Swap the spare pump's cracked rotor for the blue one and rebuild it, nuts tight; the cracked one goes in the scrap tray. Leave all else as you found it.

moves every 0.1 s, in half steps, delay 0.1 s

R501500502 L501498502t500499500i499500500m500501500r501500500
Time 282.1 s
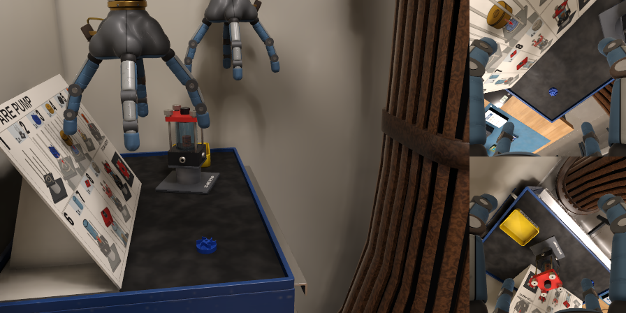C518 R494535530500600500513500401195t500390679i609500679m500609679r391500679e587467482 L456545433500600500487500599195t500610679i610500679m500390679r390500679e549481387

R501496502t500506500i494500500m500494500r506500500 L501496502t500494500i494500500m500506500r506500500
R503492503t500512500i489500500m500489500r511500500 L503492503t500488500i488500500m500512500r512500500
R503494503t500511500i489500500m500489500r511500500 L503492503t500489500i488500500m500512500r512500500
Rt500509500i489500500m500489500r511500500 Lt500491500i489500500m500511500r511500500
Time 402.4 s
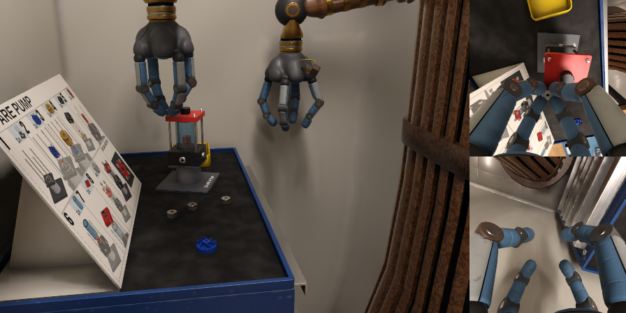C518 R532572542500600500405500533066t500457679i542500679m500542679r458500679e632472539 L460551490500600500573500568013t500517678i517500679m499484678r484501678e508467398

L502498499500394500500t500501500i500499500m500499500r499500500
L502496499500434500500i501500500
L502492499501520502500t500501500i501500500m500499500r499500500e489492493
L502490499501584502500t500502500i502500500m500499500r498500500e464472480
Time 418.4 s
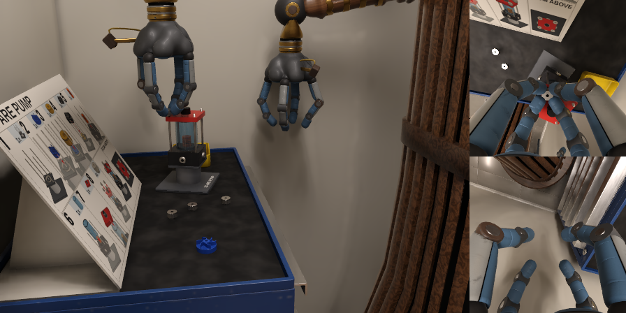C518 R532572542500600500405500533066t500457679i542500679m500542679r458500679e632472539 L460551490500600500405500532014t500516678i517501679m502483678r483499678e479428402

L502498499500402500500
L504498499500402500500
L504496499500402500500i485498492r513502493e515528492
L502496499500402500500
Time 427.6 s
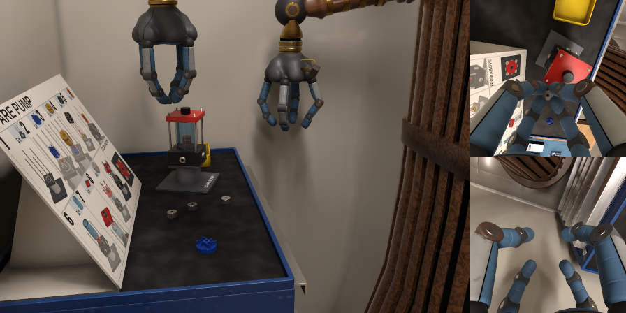C518 R532572543500600500405500533066t500457679i542500679m500542679r458500679e632472539 L462543488500600500550500587013t500516679i516500679m500483679r483500678e512470397

L537492446501526498500t500490495i485500492m501513493r513500493e523510446
L540498444499524498500t500489494i484500491m501514492r514500492e528510450
L538500444498522499500e529508448
L539510446498522499500e530508448
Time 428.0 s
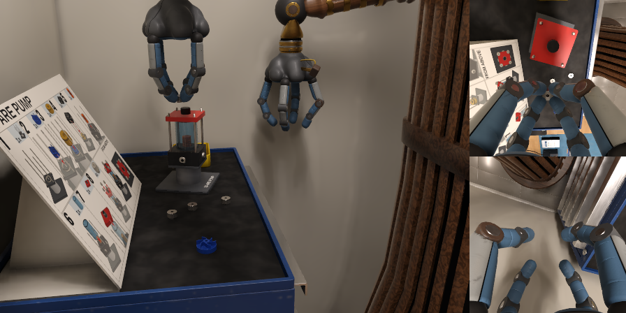C518 R532572542500600500405500533066t500457679i542500679m500542679r458500679e632472539 L469541476499600500566500575013t500516679i516500679m500483678r483500678e517472385

L539522446499522498500i484501491e532508451
L537528446499520498500e532504451
L535532445499518498500e530502450
L534562451500514500500e533506461
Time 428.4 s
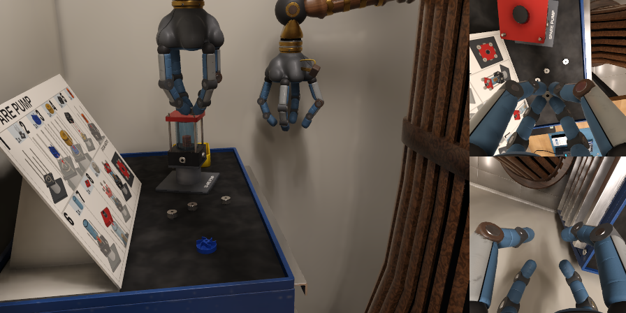C518 R532572542500600500405500533066t500457679i542500679m500542679r458500679e632472539 L477546464500600500577500564013t500516679i516500679m500483678r483500678e525474373

L530604458e539512477
L528628464499502498500t500491495i486501492m502512494r512500494e537516493
L523628467t500490494i484501491m502514493r513500493e532518503
L519608476500500500500e525516507
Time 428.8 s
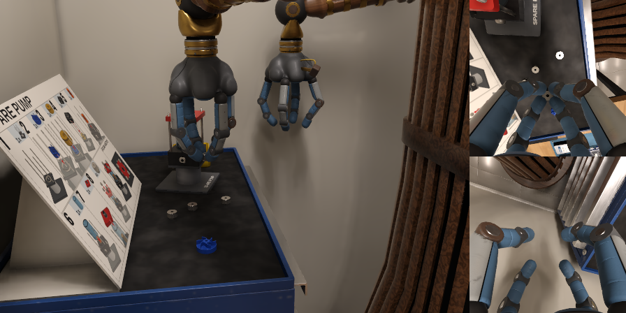C518 R532572542500600500405500533066t500457679i542500679m500542679r458500679e632472539 L483569455500600500580500560013t500516679i516500679m500483679r483500678e533476368

L513580483
L509558490m501514492
L507544496
L505536497
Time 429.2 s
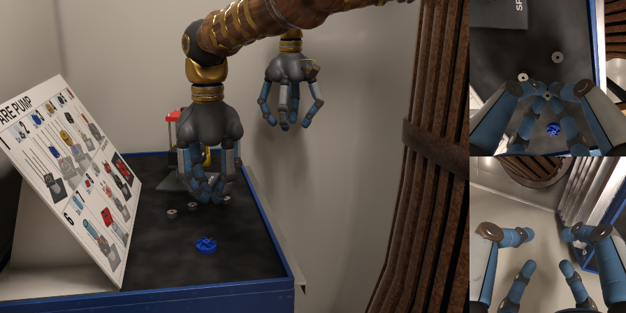C518 R532572542500600500405500533066t500457679i542500679m500542679r458500679e632472539 L485587452501600500580500560013t500516679i516500679m500483679r483500678e538480370

L502534499t500491495i486501492m501513493r512500493
L502524501t500496498i493500497m501506497r506500497
Lt500501500i501500500m500499500r499500500
L501498498
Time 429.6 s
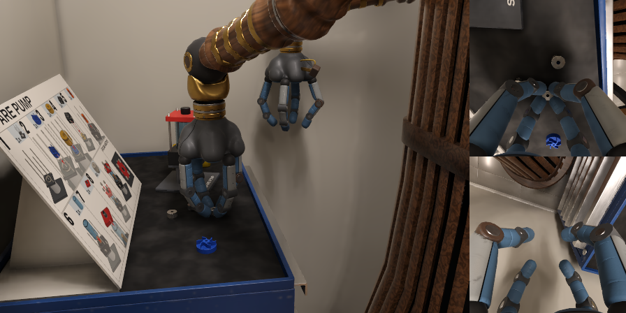C518 R532572542500600500405500533066t500457679i542500679m500542679r458500679e632472539 L485593452501600500580500560014t500516679i516500679m500483679r483500678e539481373

Lt500501500i502500500m500498500r498500500
Lt500502500i502500500m500498500r498500500
Lt500504500i504500500m500496500r496500500
Lt500506500i506500500m500495500r495500500
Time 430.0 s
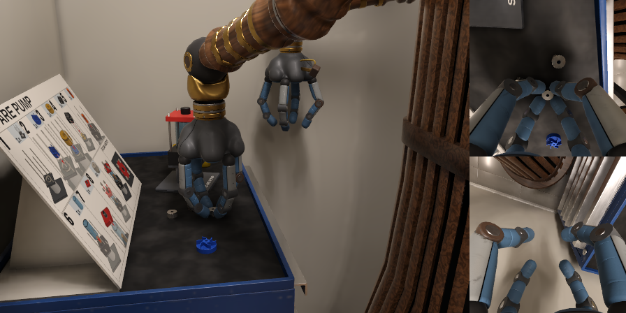C518 R532572542500600500405500533066t500457679i542500679m500542679r458500679e632472539 L485593452500600500580500560019t500519679i519500680m500480679r480500679e539481373

Lt500504500i505500499m500496500r497500500
Lm500498500r498500500
Li501500500
hold
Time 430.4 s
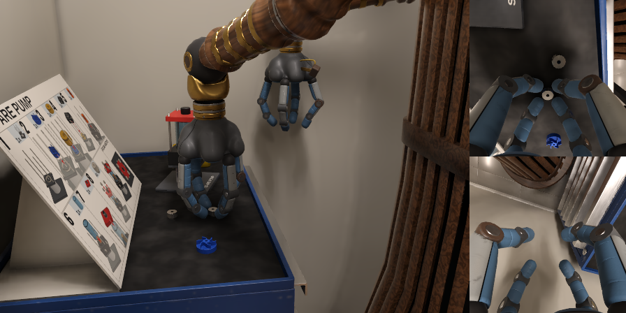C518 R532572542500600500405500533066t500457679i542500679m500542679r458500679e632472539 L485593452500600500580500560027t500523679i524500679m500476679r477500678e539481373

hold
L502470501e493492486
L501438502500498500500t500503500i502500500m500498500r497500501e493488473
L498408508500488500500t500508500i508500500m500492500r492500501e496490476
L495384519500478500500t500514500i513500500m500487500r486500500e499494487
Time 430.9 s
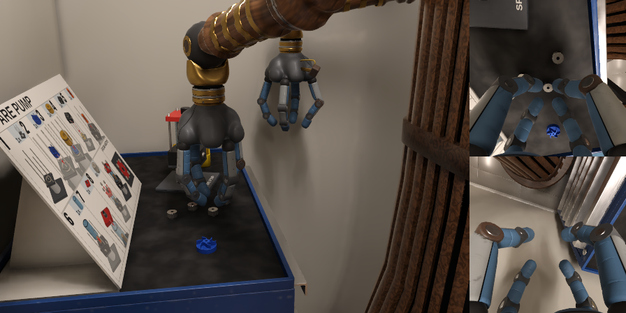C518 R532572542500600500405500533066t500457679i542500679m500542679r458500679e632472539 L485584452500600500579500562029t500525679i525500679m500476679r475500679e538480370

L490368528500470500500t500517500i517500500m500483500r483500500e497500503
L488364538498464499500t500518500i519500500m500481500r481500500e494506523
L482370551498458499500t500518500i519500500m500480500r481500500e486510546
L479384563498456499500t500515500i516500500m500483500r484500500e475508564
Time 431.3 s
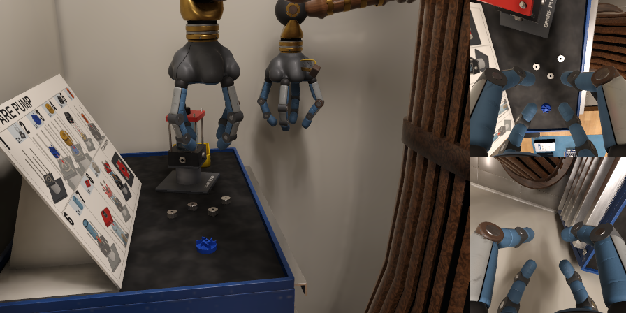C518 R532572542500600500405500533066t500457679i542500679m500542679r458500679e632472539 L482555459500600500562500579068t500545679i543500679m500457679r457500679e538480370

L480426565501466498500t500509500e470504566
L480468561500476500500e470500558
L481490557499480502500e469496554
L483492557499482502500i501500500e466492551
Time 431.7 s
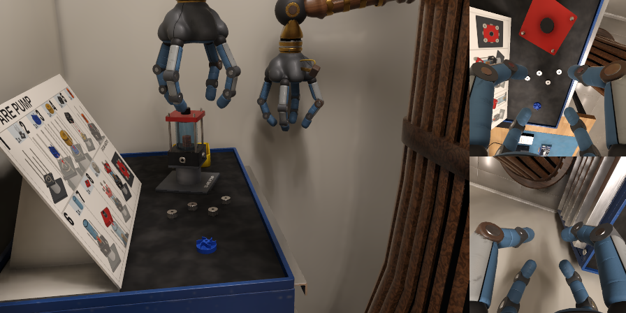C518 R532572543500600500405500533066t500457679i542500679m500542679r458500679e632472539 L477542473500600500541500591093t500557679i556500679m500443679r444500679e532481383

L483492557502482501500e464488550
L480494559502480501500e464486550
L478498560501480502500e463484552
L480500561501482502500e468482551
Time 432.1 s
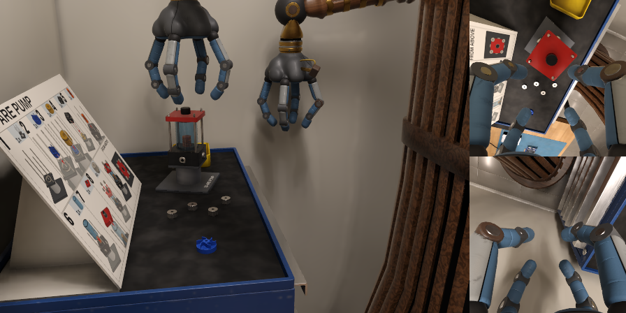C518 R532572542500600500405500533066t500457679i542500679m500542679r458500679e632472539 L472541486501600500527500596094t500557679i556500679m500443679r444500679e524478394

L485510548501488502500
L490518528501492502500
L497516512
L502506501502498501500
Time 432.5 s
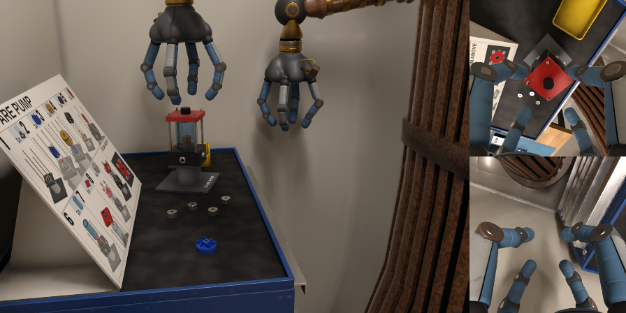C518 R532572543500600500405500533066t500457679i542500679m500542679r458500679e632472539 L468544495500600499519501598094t500557679i556500679m500443679r444500679e518475404

hold
L502498499
hold
hold
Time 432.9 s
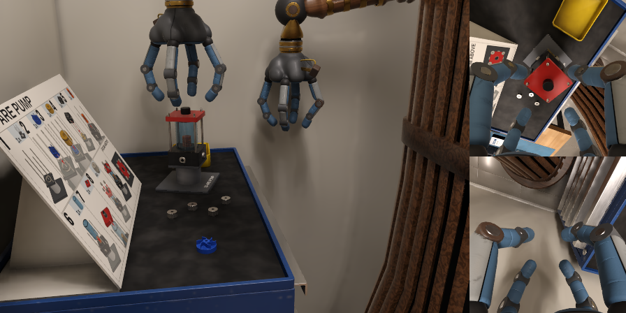C518 R532572542500600500405500533066t500457679i542500679m500542679r458500679e632472539 L469544496500600500518500598094t500557679i556500679m500443679r444500679e518475404

L502524499
L503550497
L505574497e510508509
L502588499e507506512
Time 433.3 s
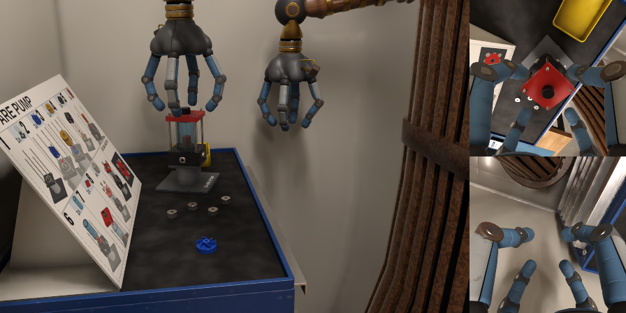C518 R532572543500600500405500533066t500457679i542500679m500542679r458500679e632472539 L469552496501600500518500598094t500557679i557500679m500443679r444500679e520476405

L502594499e508506517
L502590499e509504521
L502570499e506502516
L503548497e503502511
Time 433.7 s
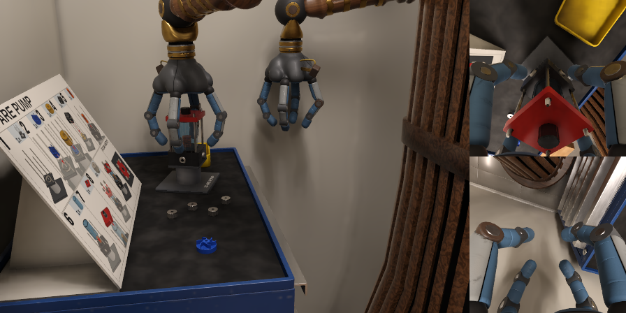C518 R532572542500600500405500533066t500457679i542500679m500542679r458500679e632472539 L469572496501600500518500598094t500557679i557500679m500443679r444500679e521477409

L503534497
L502528499t500497500i497500500m500503500r503500500
L504516499t500494500i495500500m500505500r505500500
Li495500500r505500500
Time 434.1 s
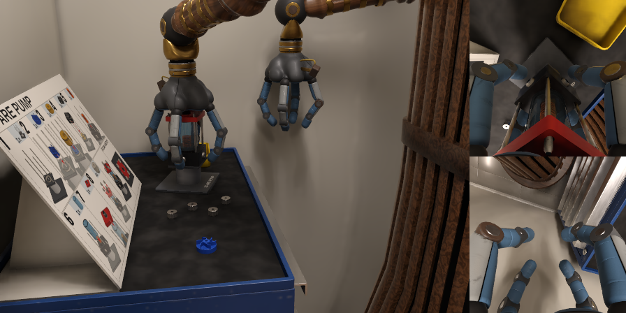C518 R532572542500600500405500533066t500457679i542500679m500542679r458500679e632472539 L468580496501600500518500598091t500555679i555500679m500444679r445500679e521477412

Lt500494500i495500500m500505500r505500500
Lt500494500i495500500m500505500r505500500
Lt500494500i495500500m500505500r505500500
Lt500494500i495500500m500505500r505500500
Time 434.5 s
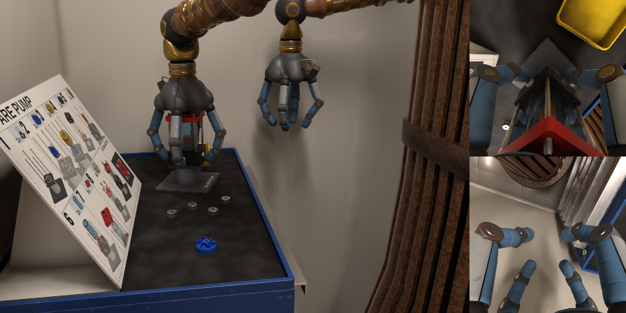C518 R532572542500600500405500533066t500457679i542500679m500542679r458500679e632472539 L468580496500600500518500598077t500547679i549500679m500450679r451500679e521477412

Lt500494500i495500500m500505500r505500500
Lt500494500i495500500m500505500r505500500
Lt500500499i495500500m500505500r505500500
Lt500498499i499500500m500501500r501500500
Lt500488496i486500495m500514495r514500495
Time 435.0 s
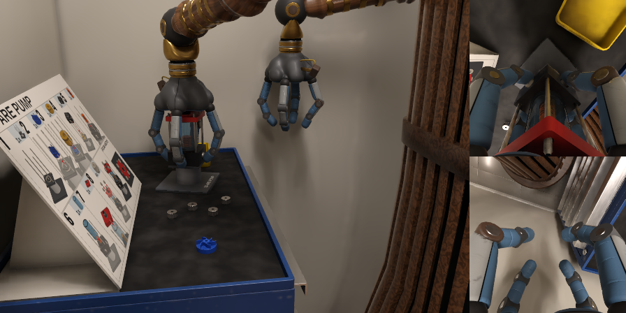C518 R532572542500600500405500533066t500457679i542500679m500542679r458500679e632472539 L468580496500600500518500598069t500543679i544500679m500454679r455500679e521477412

Lt500478491i473500488m500527488r527500488
Lt500472487i463500481m500537482r537500481
Li464500483r536500483
Lt500474488r535500483
Li465501483
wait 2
L503482497
L503462497
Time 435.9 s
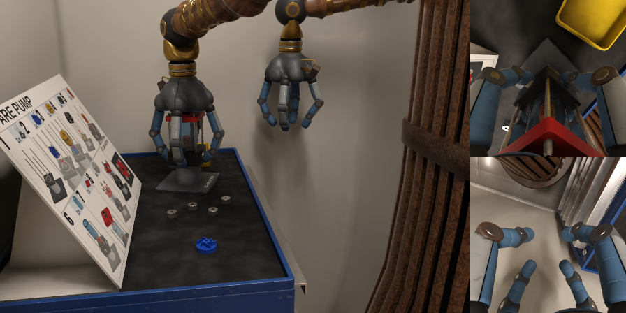C518 R532572542500600500405500533066t500457679i542500679m500542679r458500679e632472539 L469580496501600500518500598065t500541679i542500678m500456678r457500678e522477412

L502446499
L503440497e494496484
L502426499e488492482
L501414498e488492484
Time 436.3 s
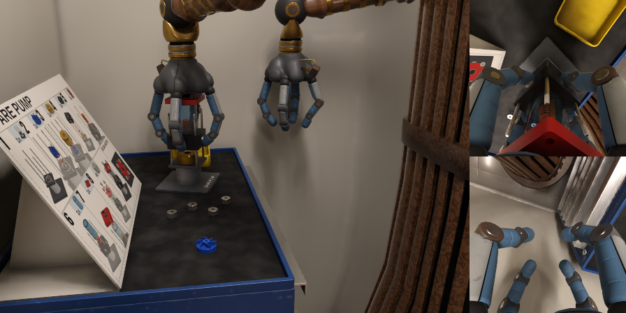C518 R532572542500600500405500533066t500457679i542500679m500542679r458500679e632472539 L469568496500600501518499598065t500541679i542500678m500456678r457500678e522477408

L502408499e487492486
L502412499e484490490
L502430499e483488493
L501450498
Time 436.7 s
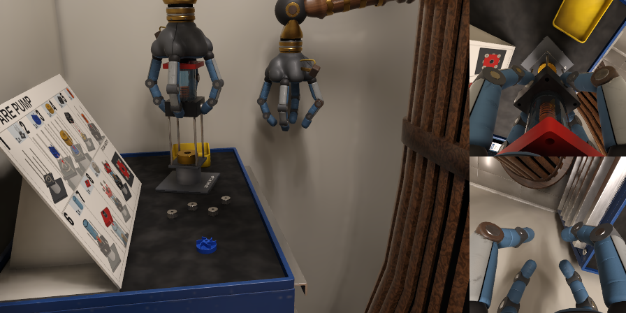C518 R532572542500600500405500533066t500457679i542500679m500542679r458500679e632472539 L469548496500600501518500598065t500541679i542500678m500456678r457500678e519476404

L502472499
L502488499
hold
L503496497
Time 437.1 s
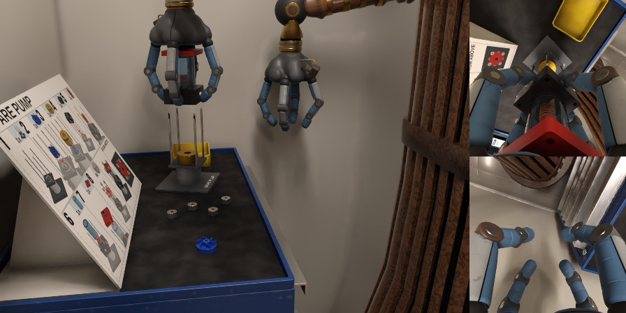C518 R532572542500600500405500533066t500457679i542500679m500542679r458500679e632472539 L468545496500600500518500598065t500541679i542500678m500456678r457500678e518475404

hold
hold
R487484486500502500500 L507496475
R468468473 L509496451
R455458461500502500500 L512496433e535520454
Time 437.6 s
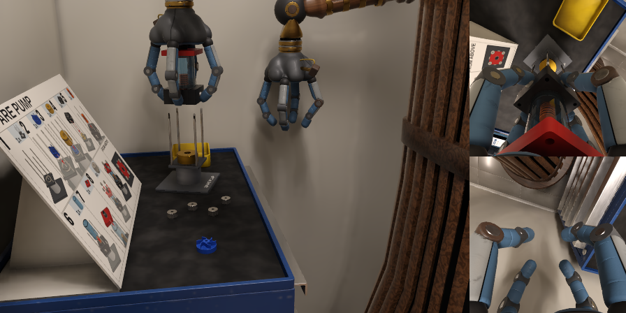C518 R531571542500600500406500533066t500457679i542500679m500542679r458500679e631472538 L469545494500600500518500598065t500541679i542500678m500456678r457500678e520476402

R448452455500504500500 L512496425e538518450
R446450454 L512496425e540518453
R447452457500502500500 L513496427e540516459
R449454459500502500500 L512496431e539514461
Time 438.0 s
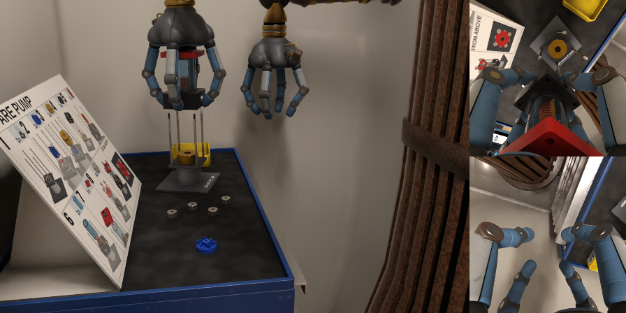C518 R519561533500600500406500535066t500457679i542500679m500542679r458500679e623478536 L471544479500600501518499598065t500541679i542500678m500456678r457500678e529481392

R451454460500502500500 L514496433e541512463
R452458462500504500500 L512496433e538510465
R452460462 L513496435e536508466
R453462460500502500500 L511496435e532506467
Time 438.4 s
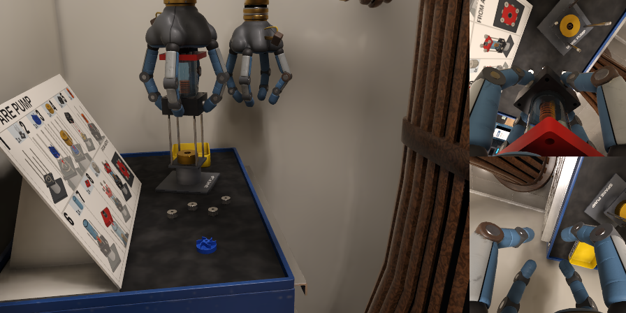C518 R508551524500600500407500537066t500457679i542500679m500542679r458500679e612484534 L473544464500600501518499598065t500541679i542500678m500456678r457500678e539484383

R451464460 L511496435e530502467
R447472457500502500500 L511496435e528500464
R444480456500504500500 L511496435e527498462
R442484455 L512496431e526496457
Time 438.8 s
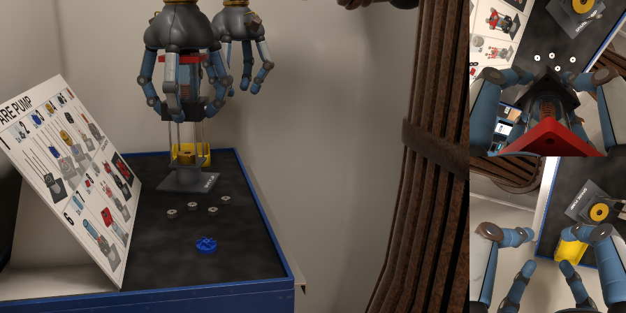C518 R496544516500600500408500539066t500457679i542500679m500542679r458500679e598490531 L475543450500600501518499598065t500541679i542500678m500456678r457500678e547485375

R438488452500502500500 L513496427e527492453
R433494447500502500500 L513496423e527488447
R430498444500504500500 L514494419e528484443
R432500446 L515494405e532478434
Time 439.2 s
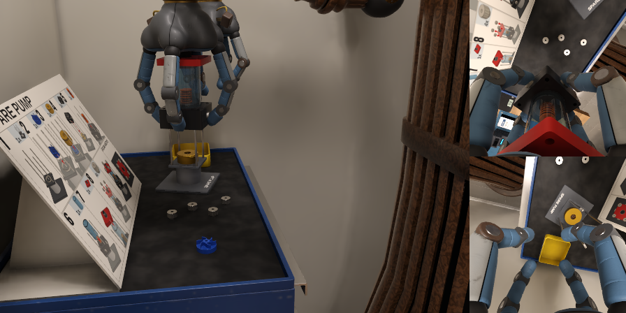C518 R482542505500600501409500541066t500457679i542500679m500542679r458500679e581494528 L477543434500600501518499598065t500541679i542500678m500456678r457500678e555484364

R440506455499502502500 L518494393e538474427
R466520472 L518494385e543470427
R490530489 L518494387e543468431
R502520501498500501500 L519492389r535501483e544466437
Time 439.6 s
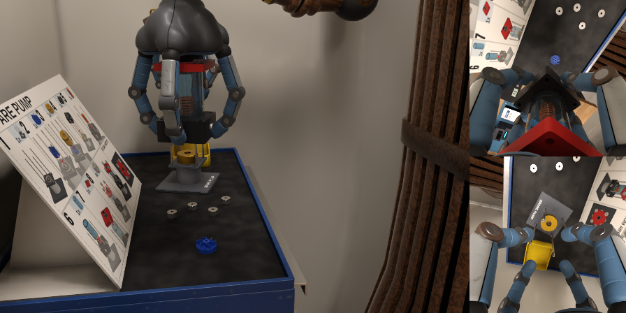C518 R469544495501600501410500543066t500457679i542500679m500542679r458500679e567495524 L480543411500600500518500598065t500541679i542500678m500456678r457500678e564478348

L521494390e545466442
L519494389e544464445
L517494391e542464451
R499500502 L516494388e541464455
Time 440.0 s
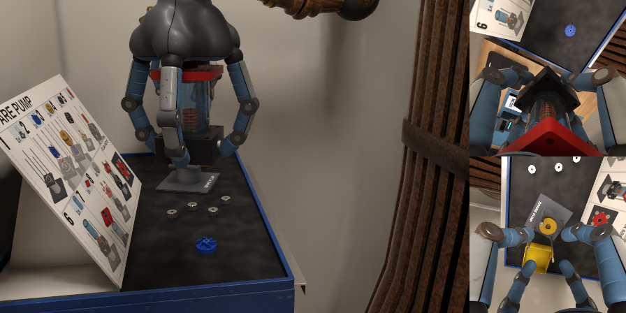C518 R469546495500600500410500543066t500457679i542500679m500542679r458500679e567495524 L484542383500600501518500598065t500541679i542500678m500456678r457500678e578468332

L516494388e540464459
L515494396e536466466
L517494407e531470471
L513494429e521476477
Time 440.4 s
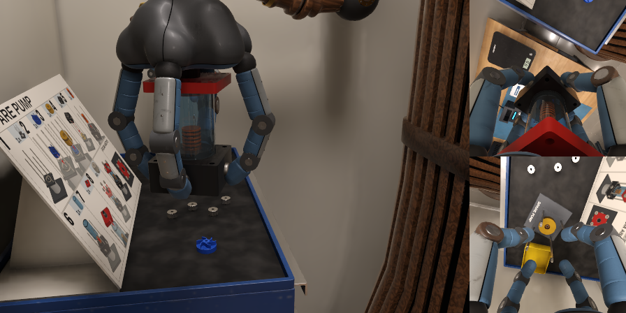C518 R468547495500600500410500543066t500457679i542500679m500542679r458500679e567495524 L487541361500600501518499598065t500541679i542500678m500456678r457500678e585462326

L509494451e512484485
L506494477e504492493
Le499498498
hold
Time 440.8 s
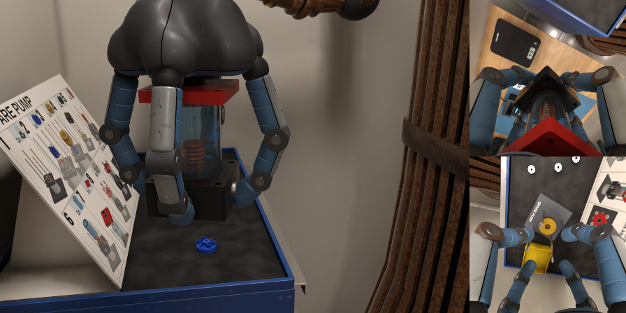C518 R469547495500600500410500543066t500457679i542500679m500542679r458500679e567495524 L489541349500600501518499598065t500541679i542500678m500456678r457500678e589459322

hold
hold
hold
R503498503 L503496503
R503498505 L503496505
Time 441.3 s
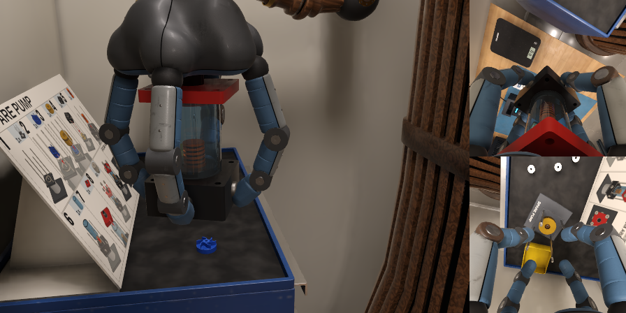C518 R469547495500600500410500543066t500457679i542500679m500542679r458500679e567495524 L489541349500600500518500598065t500541679i542500678m500456678r457500678e589459322

hold
hold
L501496504
hold
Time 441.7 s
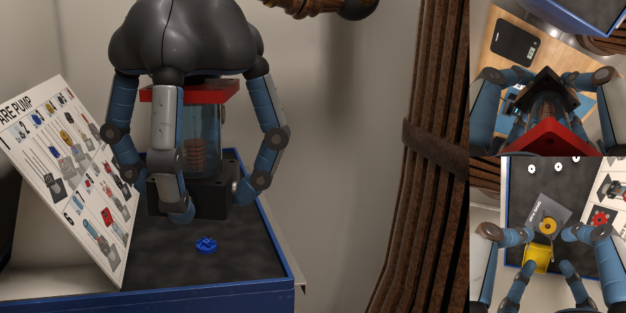C518 R469546495500600500410500543066t500457679i542500679m500542679r458500679e567495524 L489541349500600500518500598065t500541679i542500678m500456678r457500678e589459322

R503512503
R503534505
R503560505
R501582504
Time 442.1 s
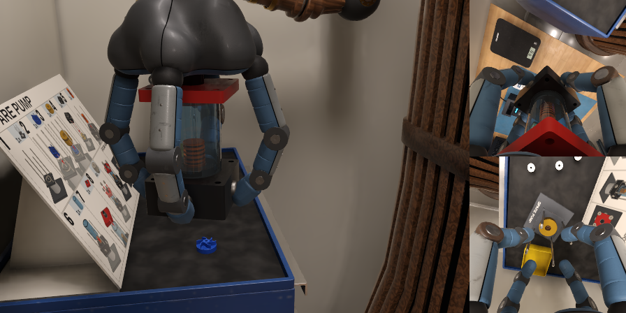C518 R469552495500600500410500543066t500457679i542500679m500542679r458500679e568495524 L488541349500600500518500598065t500541679i542500678m500456678r457500678e588459322

R501590502
R503584503
R503566503
R503546503
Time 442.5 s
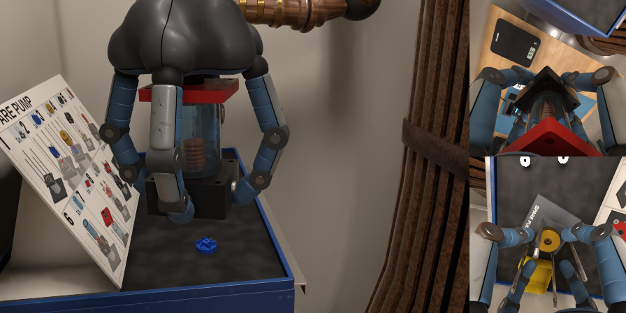C518 R469571495501600500410501543066t500457679i542500679m500542679r458500679e568495524 L488541349500600500518500598065t500541679i542500678m500456678r457500678e589459322

R501532502
R503526503
R503518503t500505500i495500500m500495500r505500500
R501508502
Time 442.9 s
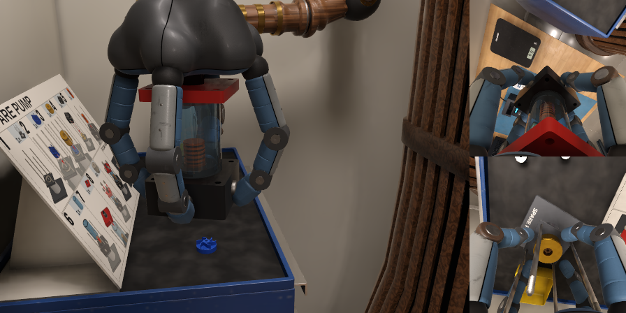C518 R469578495501600500410500543065t500457679i542500679m500542679r458500679e568495524 L488541349500600500518500598065t500541679i542500678m500456678r457500678e589459322

Rt500505500i495500500m500495500r505500500
Rt500505500i495500500m500495500r505500500
Rt500505500i495500500m500495500r505500500
Rt500505500i495500500m500495500r505500500
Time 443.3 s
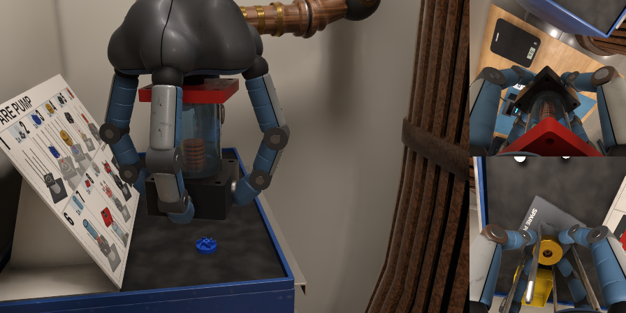C518 R469579495500600500410500543053t500464679i536500679m500536679r464500679e568495524 L488541349500600500518500598065t500541679i542500678m500456678r457500678e589459322

Rt500505500i495500500m500495500r505500500
Rt500505500i495500500m500495500r505500500
Rt500500499i498500500m500499500r501500500
Rt500505498i493500497m500493497r507500497
Rt500509495i487500493m500486493r514500493
Rt500514494i482500491m500481491r519500491
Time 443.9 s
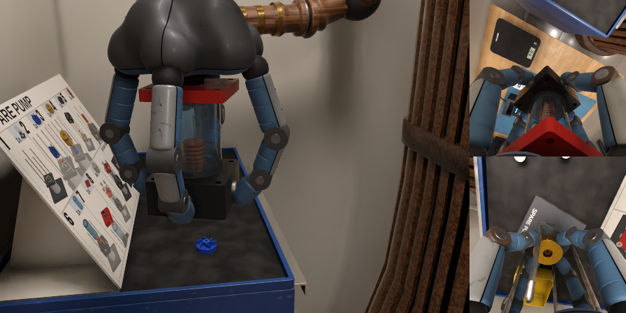C518 R469578495500600500410500543045t500468679i532500679m500533679r467500679e568495524 L489541349500600500518500598065t500541679i542500678m500456678r457500678e588459322

hold
Rt500512495m500483492r517500492
hold
hold
R503472503
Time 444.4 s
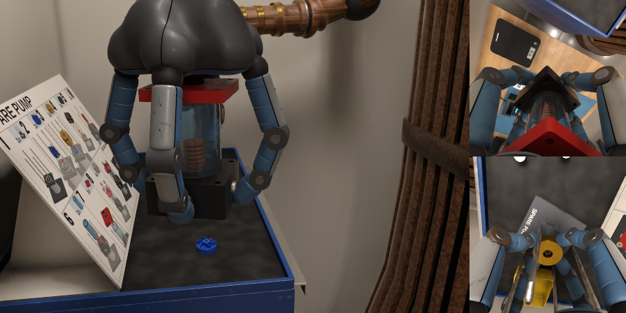C518 R469579495500600500410500543042t500469679i531500678m500531678r469500679e568495524 L488541349500600500518500598065t500541679i542500678m500456678r457500678e589459322

R501442502
R501418502
R503402503
R503392503
